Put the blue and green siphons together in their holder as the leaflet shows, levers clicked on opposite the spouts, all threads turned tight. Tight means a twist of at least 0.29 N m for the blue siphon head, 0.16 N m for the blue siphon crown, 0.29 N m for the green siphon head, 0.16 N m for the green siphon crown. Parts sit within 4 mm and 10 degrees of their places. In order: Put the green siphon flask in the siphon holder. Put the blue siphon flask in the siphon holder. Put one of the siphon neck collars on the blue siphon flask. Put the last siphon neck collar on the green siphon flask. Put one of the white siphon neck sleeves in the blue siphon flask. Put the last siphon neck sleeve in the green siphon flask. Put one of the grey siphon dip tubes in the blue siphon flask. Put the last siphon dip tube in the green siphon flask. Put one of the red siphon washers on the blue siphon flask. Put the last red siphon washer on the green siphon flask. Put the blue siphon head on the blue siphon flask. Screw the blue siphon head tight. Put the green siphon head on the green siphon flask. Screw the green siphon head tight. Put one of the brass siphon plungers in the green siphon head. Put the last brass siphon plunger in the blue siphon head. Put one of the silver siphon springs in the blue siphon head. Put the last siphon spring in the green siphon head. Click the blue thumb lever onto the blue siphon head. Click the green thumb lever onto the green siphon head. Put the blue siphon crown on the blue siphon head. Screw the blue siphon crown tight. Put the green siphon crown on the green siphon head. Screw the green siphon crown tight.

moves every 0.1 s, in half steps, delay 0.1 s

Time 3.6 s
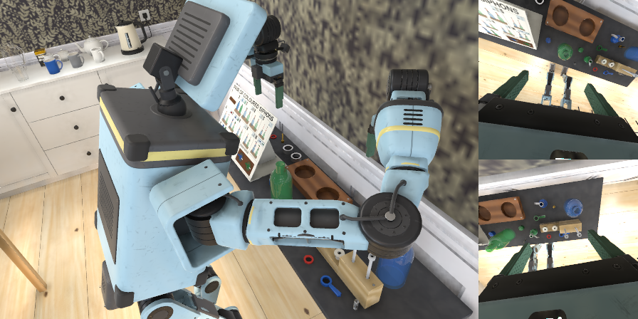C537 R574638415500600500550500413110e548616350 L505625493500600499549500413110e458605543

hold
L502510497e495492502
L507528492e492488502
L512550486500502500500e493484501
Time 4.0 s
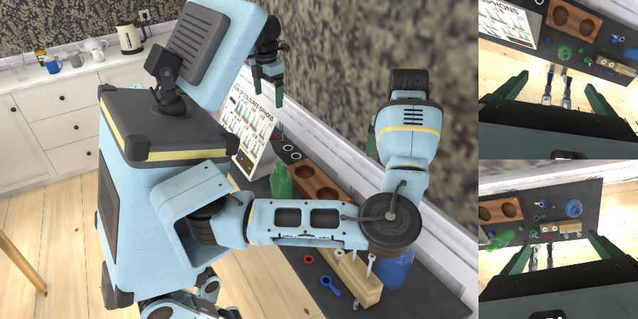C537 R574638415500600501550500413110e548616349 L505626492500600500549500413110e458604543

L518572480500506500460e496488500
L521586479500506500460e505508498
L517592482501506498460e512530500
L512600486500508500462e511548504
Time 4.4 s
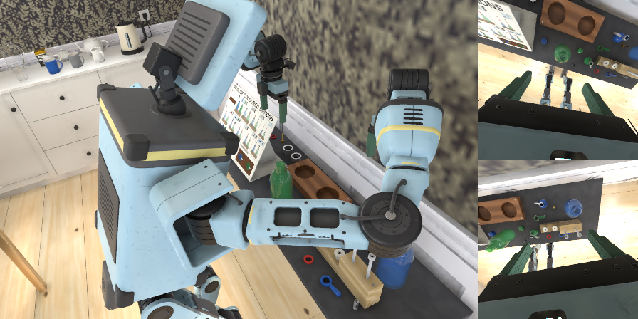C537 R574637415500600501550500413110e548616349 L509640489500600500547500412092e457603543

L510598490498508499500
L507600492498506499500
L503598495501506498500
L501586498
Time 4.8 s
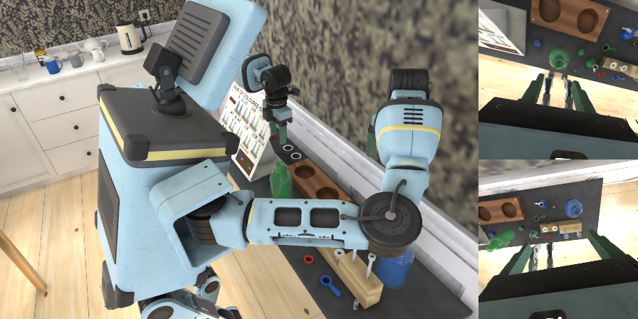C537 R574638415500600501550500413110e548616349 L511662486500600499542500409054e460614543

L500570500500502500500
L500550500500502500500
L500530500
L500514500
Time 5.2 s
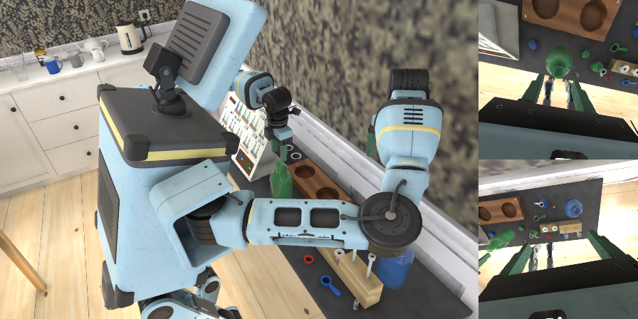C537 R574638415500600501550500413110e548616349 L511678486500600500540500408054e461622544

L500506500
L502502501
hold
L500500500
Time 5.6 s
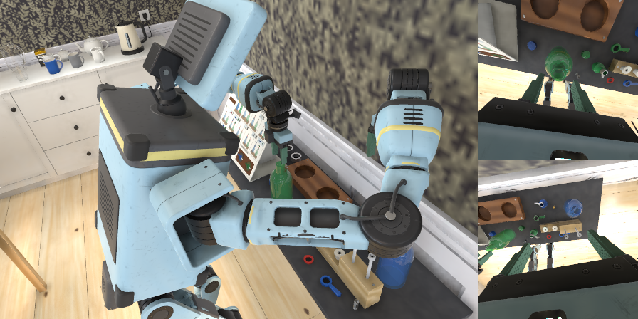C537 R574637415500600501550500413110e548616349 L511680486500600500540500408054e461624544

hold
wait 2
L500514500
L503532499
L501548498
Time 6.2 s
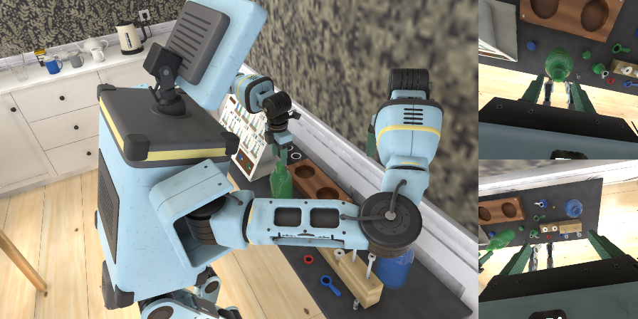C537 R574637415500600501550500413110e548616349 L511682486500600500540500408054e461624544

L500552500
L500546500
L500532500
L500518500
